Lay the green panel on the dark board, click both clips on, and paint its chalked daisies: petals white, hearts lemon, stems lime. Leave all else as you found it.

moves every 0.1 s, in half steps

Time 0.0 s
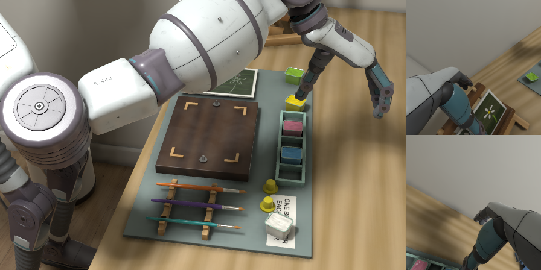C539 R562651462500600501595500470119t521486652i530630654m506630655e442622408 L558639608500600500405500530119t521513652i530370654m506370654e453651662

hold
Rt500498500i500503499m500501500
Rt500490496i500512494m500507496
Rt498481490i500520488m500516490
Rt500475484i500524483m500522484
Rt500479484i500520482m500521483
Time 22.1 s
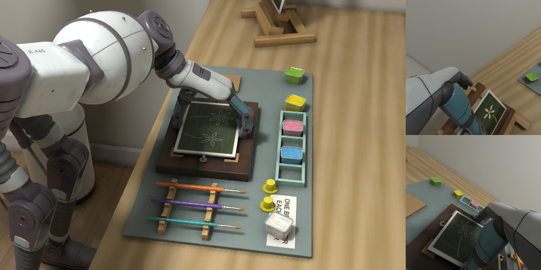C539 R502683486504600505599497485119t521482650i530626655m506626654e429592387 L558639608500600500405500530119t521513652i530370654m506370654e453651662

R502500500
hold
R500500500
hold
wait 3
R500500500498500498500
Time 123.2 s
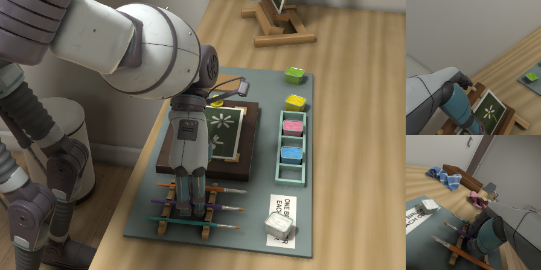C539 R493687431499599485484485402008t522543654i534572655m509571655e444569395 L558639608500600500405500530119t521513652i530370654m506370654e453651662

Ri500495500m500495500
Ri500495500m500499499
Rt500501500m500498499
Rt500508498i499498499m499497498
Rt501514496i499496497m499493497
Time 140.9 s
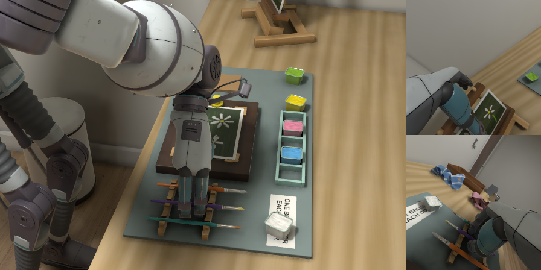C539 R493687431494599485489485402015t521540653i533575655m509576655e446567396 L558639608500600500405500530119t521513652i530370654m506370654e453651662

R500496500
R500488498e500486502
R499478496
R498472488500502498500
R492472473499504496500
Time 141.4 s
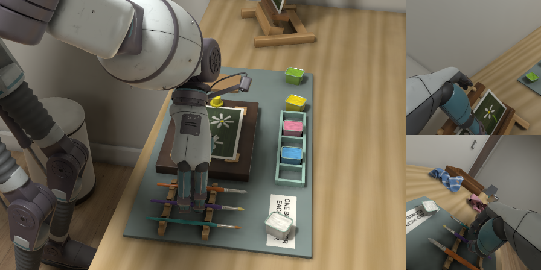C539 R493682429495599485488485402015t521540653i533575655m509576655e444563395 L558639608500600500405500530119t521513652i530370654m506370654e453651662

R492474461499506494500
R493482455498506492500
R494494458499504494500
R494502473499504496500e474510481
R497504486e481520486
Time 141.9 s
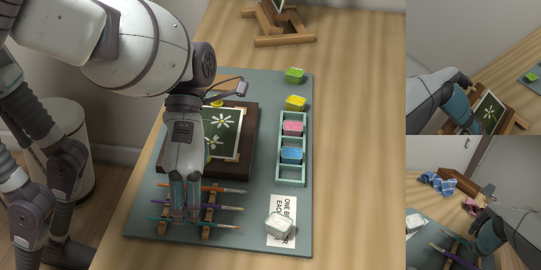C539 R491679420500599485483485403015t521540653i533575655m509576655e435561389 L558639608500600500405500530119t521513652i530370654m506370654e453651662

R499504494e485522489
Re490514492
hold
hold
hold
R500500500
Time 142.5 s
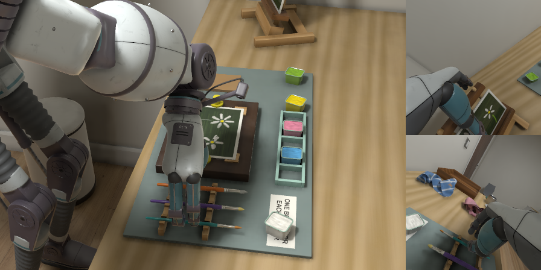C539 R491679419500599484483485403015t521540653i533575655m509576655e433565387 L558639608500600500405500530119t521513652i530370654m506370654e453651662

hold
R500504502
R501510504
R501518506
R501526504
R500528502
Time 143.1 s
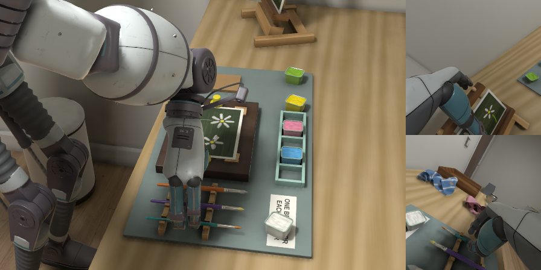C539 R491683420499599484483484403015t521540653i533575655m509576655e435567388 L558639608500600500405500530119t521513652i530370654m506370654e453651662

R498524500
R498516500
R500508500
R500504500
hold
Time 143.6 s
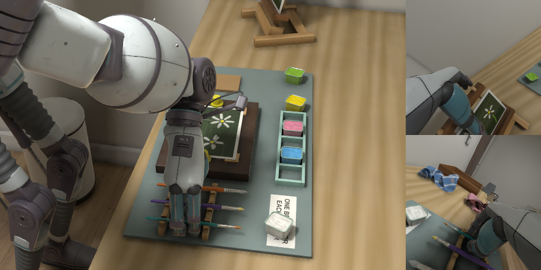C539 R491687420499599484483484403015t521540653i533575655m509576655e436569389 L558639608500600500405500530119t521513652i530370654m506370654e453651662

hold
hold
Rt500503500i501496500m500496500
Rt500505500i501495500m500495500
Ri500494500m500494500
Rt500505500i500494500m500494500
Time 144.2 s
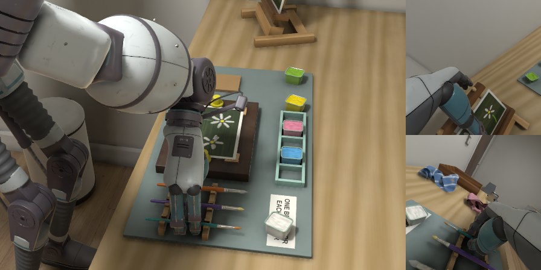C539 R491687420500599484483485403006t521544653i534570655m509570655e436569389 L558639608500600500405500530119t521513652i530370654m506370654e453651662

Rt500505500i500494500m500494500
Rt500503499i500498499m500498499
Rt501509497i499496498m500497497
Rt502514495i498494497m499494496
Rt502515494i498493497m499493496
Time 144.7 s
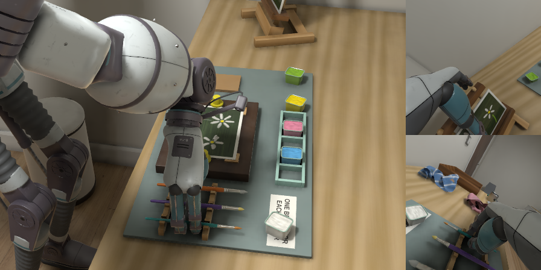C539 R491687420499599484483485403002t521546653i534569655m509569654e436569389 L558639608500600500405500530119t521513652i530370654m506370654e453651662

Rt502515495i498492497m499492497
hold
hold
R500498500
R500496500
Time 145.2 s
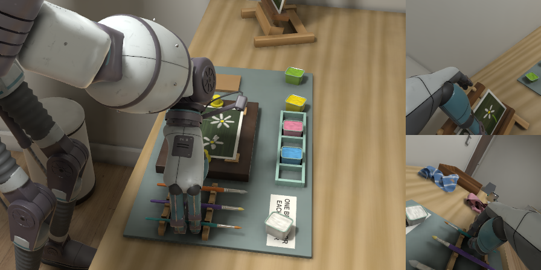C539 R491687420499599484483485403002t521546653i534568655m509569655e436569389 L558639608500600500405500530119t521513652i530370654m506370654e453651662

R500488500
R500480500
R503468504500498502500
R506458509501496504500
R513452522502492510500
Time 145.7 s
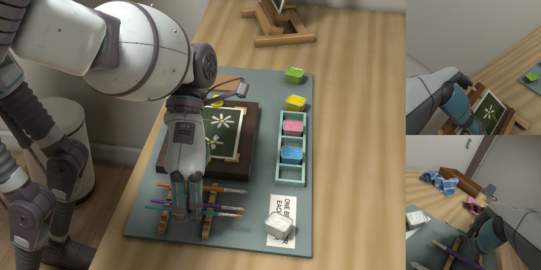C539 R492679421498599485486485402002t521546653i534568655m509569655e435566388 L558639608500600500405500530119t521513652i530370654m506370654e453651662

R520450537505488515500
R529452553506484521500
R536458566507480525500e551468541
R542466577508478527500
R544474587508480527500
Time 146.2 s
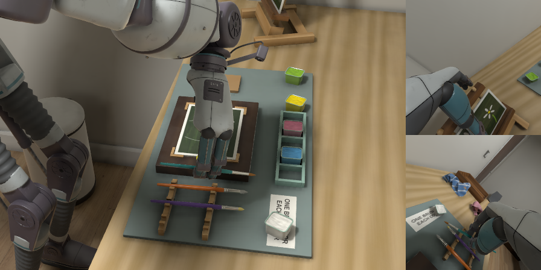C539 R500668438479597489505489401002t521546653i534568655m509569655e445558397 L558639608500600500405500530119t521513652i530370654m506370654e453651662

R548480594507482525500
R551486598507480523500
R551488600507480523500
R549488602507482523500e568502582
R549488602507482523500e565502587
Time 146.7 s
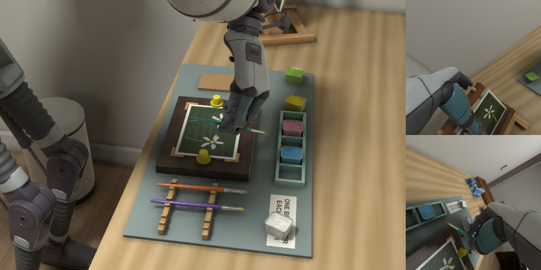C539 R512664465460591489524498403002t521546653i534568655m509569655e464558417 L558639608500600500405500530119t521513652i530370654m506370654e453651662

R551488602507482523500e561506590
R551490600509482523500e559494598
R551490600508482521500e554482605
R551488602506482519500e548492605
R547492601506482519500e543514599
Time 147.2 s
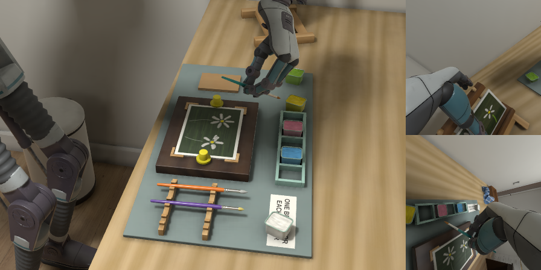C539 R525661492444581486539511409002t521546653i534568655m509569655e479557444 L558639608500600500405500530119t521513652i530370654m506370654e453651662

R547496599506486517500
R548498594505488513500
R544504595504490509500e525560585
R544504593504492507500e517586572
R540510586503494505500e512592571
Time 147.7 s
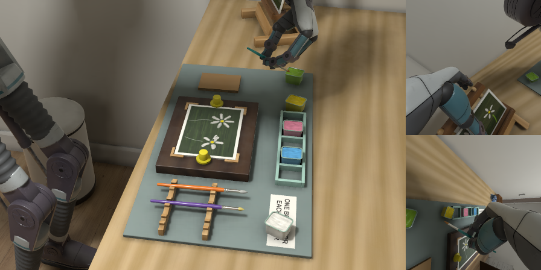C539 R536660517436575483546519413002t521546653i534568655m509569655e487570468 L558639608500600500405500530119t521513652i530370654m506370654e453651662

R536516576501494506500e508568580
R527520562501496504500e505546575
R522518547e502530559
R514518528
R507516513
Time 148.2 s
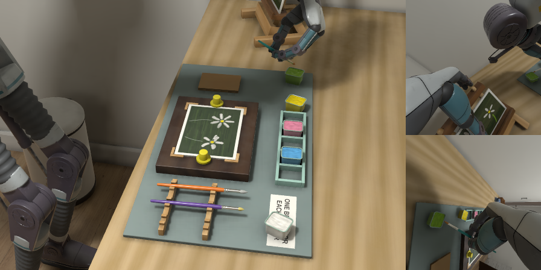C539 R542665531434573482547521414002t521546653i534568655m509569655e488583486 L558639608500600500405500530119t521513652i530370654m506370654e453651662

R503506504
hold
hold
hold
hold
R500512500t501514496m500492496
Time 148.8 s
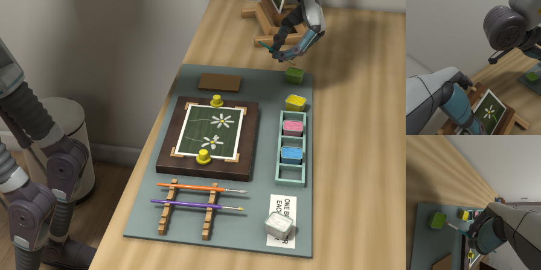C539 R543665531435574482547521414002t521546653i534568655m509569655e488583487 L558639608500600500405500530119t521513652i530370654m506370654e453651662

R498522500498500500500e497522505
R496530501e497530505
R498528498e496524503
R498522498e496518503
R500512500e498514500
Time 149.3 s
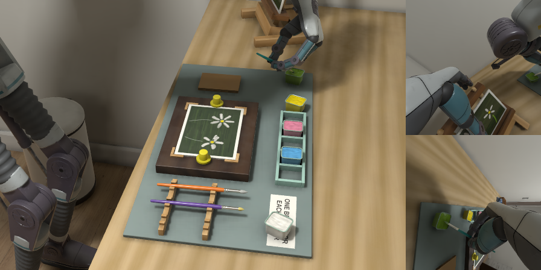C539 R542672531435573481547520414002t521546653i534568655m510569655e487589488 L558639608500600500405500530119t521513652i530370654m506370654e453651662

hold
R498502500
R498492498
R493488493498498500500
R483478485498498498500e502470471
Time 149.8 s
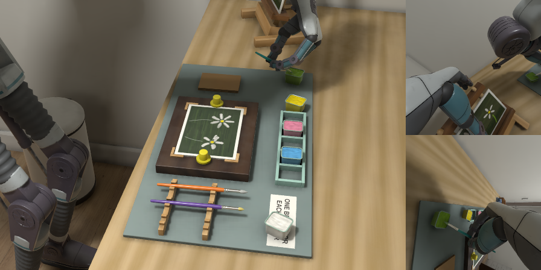C539 R541671530435573480548520415002t521546653i534568655m510568655e488589486 L558639608500600500405500530119t521513652i530370654m506370654e453651662

R472472475497496496500e503456454
R457468462497496496500e501452434
R443474448495496497500e496458421
R432480438495494497500e493458416
R427488433495494497500e488436423
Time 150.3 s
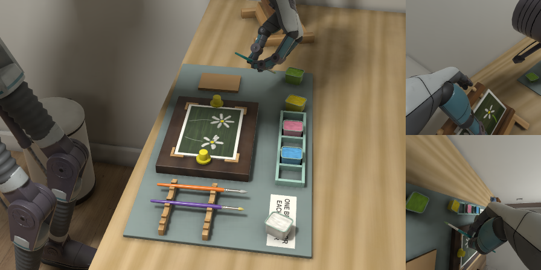C539 R527664517440575474553514417002t521546653i534568655m510568655e487577468 L558639608500600500405500530119t521513652i530370654m506370654e453651662

R422494430493496497500e488410439
R422492428493496497500e485410448
R420496429496496499500e479440439
R420496429496496499500
R422500428495494497500
